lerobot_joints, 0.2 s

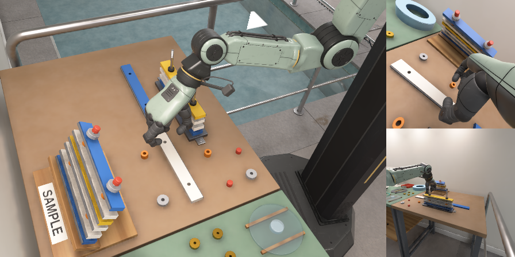R joints -2 7 94 15 -68 -22, 605 94 66, -3 4 -100, 91 40 -2, 28, tips 22 23 129, 22 89 131, 8 52 89, -14 48 79. Torso joints 772. Base. Camera 733 692 812, -20 -63 -75, -98 20 9
{"j1.pos": -2.5, "j2.pos": 6.9, "j3.pos": 94.2, "j4.pos": 15.5, "j5.pos": -68.3, "j6.pos": -22.0, "grip.pos": 24, "thumb_x.pos": 21.9, "thumb_y.pos": 23.4, "thumb_z.pos": 128.6, "index_x.pos": 22.1, "index_y.pos": 89.0, "index_z.pos": 130.8, "middle_x.pos": 8.3, "middle_y.pos": 52.3, "middle_z.pos": 89.4, "ring_x.pos": -13.5, "ring_y.pos": 48.4, "ring_z.pos": 79.4, "t1.pos": 772.4, "forward.pos": 0.0, "left.pos": 0.0, "turn_left.pos": 0.0}

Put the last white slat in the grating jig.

{"j1.pos": -8.6, "j2.pos": 3.7, "j3.pos": 92.5, "j4.pos": 7.3, "j5.pos": -59.8, "j6.pos": -10.7, "grip.pos": 25, "thumb_x.pos": 21.9, "thumb_y.pos": 23.4, "thumb_z.pos": 128.5, "index_x.pos": 22.3, "index_y.pos": 88.5, "index_z.pos": 130.6, "middle_x.pos": 8.3, "middle_y.pos": 52.4, "middle_z.pos": 88.9, "ring_x.pos": -13.5, "ring_y.pos": 48.3, "ring_z.pos": 79.5, "t1.pos": 772.5, "forward.pos": 0.0, "left.pos": 0.0, "turn_left.pos": 0.0}
